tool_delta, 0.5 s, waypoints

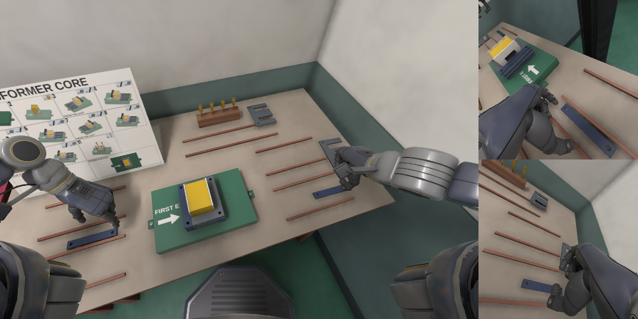R 272 478 278, 0 100 1, 0 -1 100, 16, tips 17 25 106, 17 69 108, 6 44 75, -10 40 66, -21 39 60. L -377 544 174, -22 96 -19, -97 -20 9, 49, tips 15 -3 124, 15 -90 126, 7 -44 74, -10 -40 66, -22 -39 60. Base. Head 0 55. Camera 592, 0 82 57, 100 0 0

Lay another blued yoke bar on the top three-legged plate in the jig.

R500500500500500500499t500499500i500499500m500500500r500500499l500500499 L496496523500499500499t500500500i500500500m500500500r500500500l501500499 B500500500
